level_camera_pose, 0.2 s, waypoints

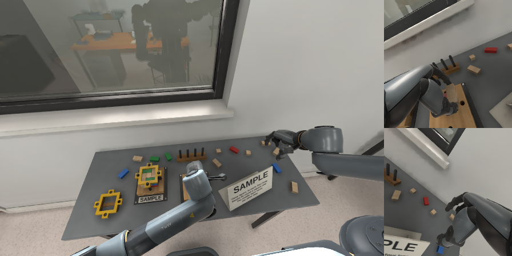R 349 521 369, 1 100 0, -13 0 99, 41, tips 17 7 124, 27 85 125, 6 44 75, -13 40 67. L 41 634 302, 21 98 4, 29 -3 -96, 28, tips 18 -16 124, 26 -75 125, 6 -45 63, -14 -43 56. Base. Camera 1517, 0 72 69, 100 0 0
R587630342501600500487500599041t500500500i500500500m500500500r500500500 L510659325521598504529497404028t500500500i500500500m500500500r500500500 B500500500

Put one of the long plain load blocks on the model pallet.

R587630342501600500487500599040t500499500r500500499 L509662325521598503528496404012t502486498i499513497
